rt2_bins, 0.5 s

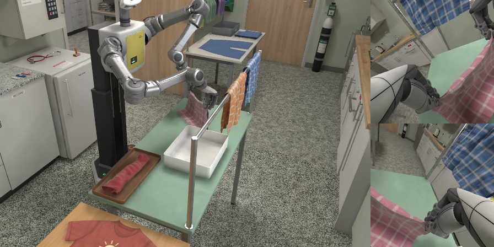R 666 -119 986, -3 -3 -100, 71 71 -4, 0, tips 16 38 135, 25 52 135, 8 55 137, -12 51 132. L 490 59 987, -3 -2 -100, -87 -50 4, 0, tips 17 -41 135, 25 -53 135, 6 -53 135, -12 -51 131. Base. Camera 1157 -1700 1847, -32 80 -51, 92 39 4

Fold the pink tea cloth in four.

0 152 153 92 122 136 128 255 128 128 128 128 128 128 128 128 128 128 128 128 153 153 91 122 135 132 255 128 128 128 128 128 128 128 128 128 128 128 128 128 128 128
